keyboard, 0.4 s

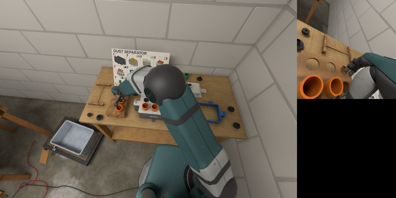R -193 705 448, 8 99 7, -74 1 67, 67, tips 15 6 125, 21 87 125, 4 88 125. Base. Head 21 58. Camera 826, 0 85 53, 100 0 0

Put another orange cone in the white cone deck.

> f5
